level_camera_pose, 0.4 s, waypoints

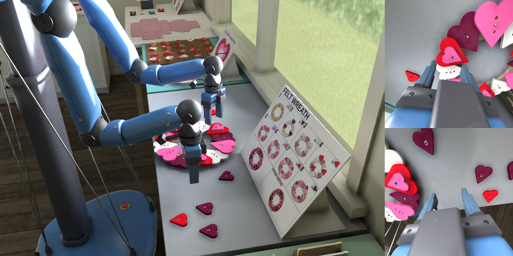R -31 728 894, 0 100 0, 17 0 -99, 61. L 55 728 1235, 1 100 0, -65 0 -76, 61. Base. Camera 795, -2 53 85, 100 4 0
R492682474500600500517500401061 L514682559501600500435500424061 B500500500

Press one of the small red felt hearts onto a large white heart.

R492682474500600500518500402061 L504682578500600500506500400068
